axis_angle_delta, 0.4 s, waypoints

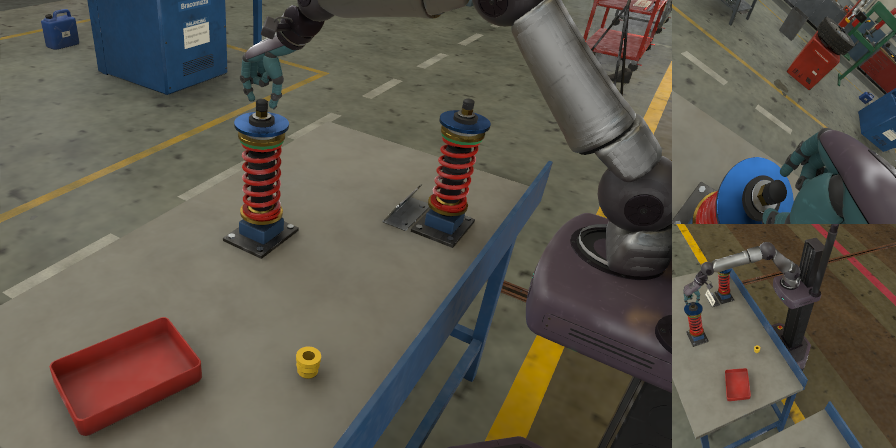R 753 9 1070, -1 0 -100, 100 -1 -1, 23, tips 15 20 124, 15 73 125, 6 44 74, -10 40 66, -22 39 59. Base. Camera 65 869 1502, 42 -72 -55, -84 -54 7

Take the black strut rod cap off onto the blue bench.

position: 0.1 0.0 -0.4; rotation: 0.38 -0.87 -0.30 0.1; gripper: 2.2; thumb: 0.0 0.3 0.0; index: 0.0 -0.2 0.0; middle: 0.0 0.0 0.0; ring: 0.0 0.0 0.0; little: 0.1 0.0 0.0
base: 0.0 0.0 0.0
